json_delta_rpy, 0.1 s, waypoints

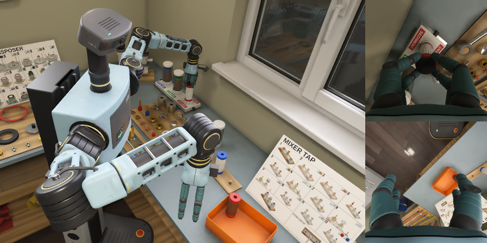R 400 -267 402, 0 0 -100, 0 100 0, 112, tips 19 -66 131, 19 66 131, -19 66 131, -19 -66 131. L 272 681 154, 0 0 -100, -15 -99 0, 17, tips 19 17 129, 19 -17 130, -19 -18 130, -19 18 130. Base. Camera 412 -782 1061, -9 77 -63, 98 17 8

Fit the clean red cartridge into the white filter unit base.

{"right": {"position": {"x": 0.2, "y": 0.4, "z": 0.2}, "rotation": {"roll": 0.0, "pitch": -0.1, "yaw": 0.0}}, "left": {"position": {"x": -0.3, "y": -1.5, "z": -15.4}, "rotation": {"roll": -0.2, "pitch": 0.3, "yaw": -0.1}, "grip": 0.02, "thumb": {"thumb_x": -0.7, "thumb_y": -17.9, "thumb_z": -7.9}, "index": {"index_x": 1.0, "index_y": 28.7, "index_z": -15.8}, "middle": {"middle_x": 2.0, "middle_y": 30.9, "middle_z": -16.9}, "ring": {"ring_x": 2.0, "ring_y": -30.0, "ring_z": -16.0}}, "base": {"forward": 0.4, "left": 0.0, "turn_left": 0.0}}
